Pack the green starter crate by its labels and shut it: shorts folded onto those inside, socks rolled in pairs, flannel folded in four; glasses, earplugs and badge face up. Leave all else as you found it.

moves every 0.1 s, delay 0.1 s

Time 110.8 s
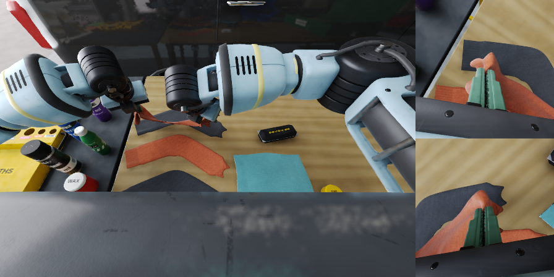C558 R503596334525586544587500451003e565539306 L439597341487592537594500534004e382558282 E500558

hold
R500509492498500501500 L500509493499500499500
R501518485497500502500 L501518485498500499500
R501522483497500502500 L501521482498500499500
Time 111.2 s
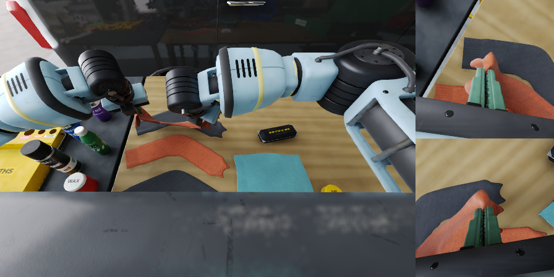C558 R503599332524587542587500451003e566540305 L439600339487592536594500534004e381559281 E500558

R501521484497500502500 L500520483498500499500
R500521483496500502500 L500522483497500499500
R500521482496500502500 L501521483497500499500
R500522480 L501522481
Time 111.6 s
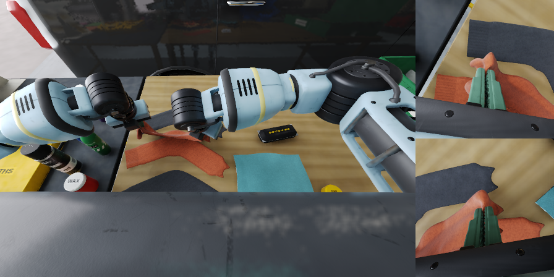C558 R503608324521590538587500451003e567547305 L439609332488594533594500534004e379563277 E500558

R501522479 L500522478
R501522477 L500522477
R500521478e496511499 L501521478
R500517484 L501517483e496504494
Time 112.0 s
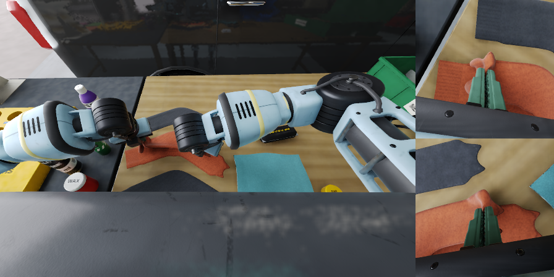C558 R503618315521591537587500451003e567553304 L439618322489594532594500534004e377567272 E500558

R501512489 L500512489
R501509492 L500508493
R500508492 L501509492
R500505495 L500505495
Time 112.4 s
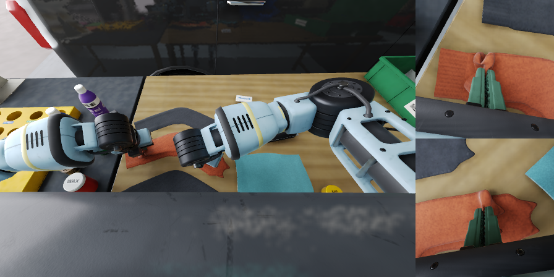C558 R503623310521591537587500451003e566556304 L439623317489594532594500534004e375568270 E500558

L500502498
R500500500
hold
R500500500500500500512 L499500500500500500512
R502499498 L497499499
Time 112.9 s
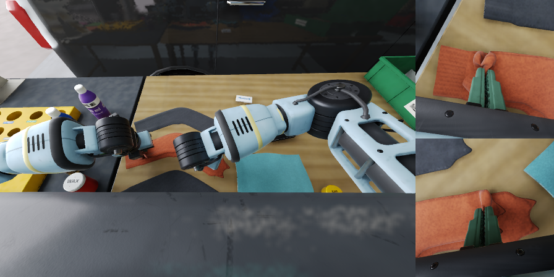C558 R503624309521591537587500451003e566557304 L440624316489594532594500533004e375569269 E500558

R505499497500500500519 L495499498500500500520
R506499497 L494499498
R506500497500500500517 L493499498500500500517
R506499497 L493499498
